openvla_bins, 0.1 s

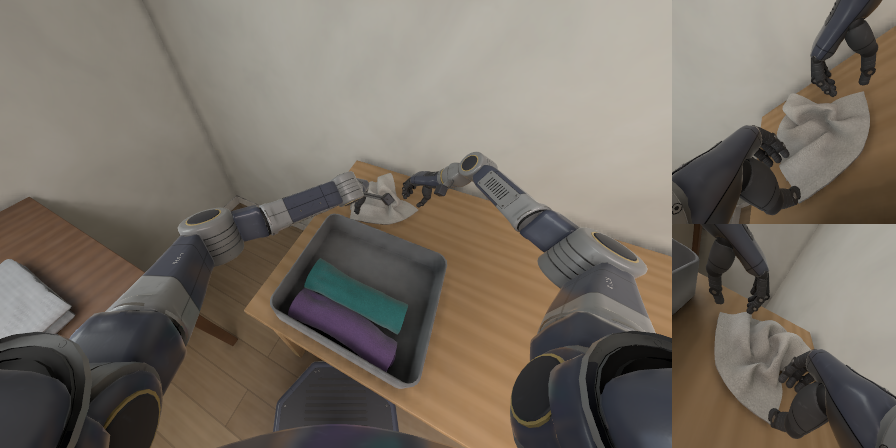R 271 -86 788, -5 58 81, -67 -62 41, 38, tips 15 20 124, 21 74 125, 4 74 125, -13 74 122, -27 76 109. L 81 -67 766, 4 51 86, -30 83 -48, 43, tips 15 -18 125, 21 -76 126, 4 -76 126, -12 -76 122, -28 -78 109. Base. Head 0 52. Camera 1428, 0 -62 -79

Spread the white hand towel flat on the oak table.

128 133 133 128 128 126 102 128 128 128 128 128 128 128 128 128 128 128 128 128 128 128 128 132 133 128 128 128 114 128 128 128 128 128 128 128 128 128 128 128 128 128 128 128 128 128 128 128 128
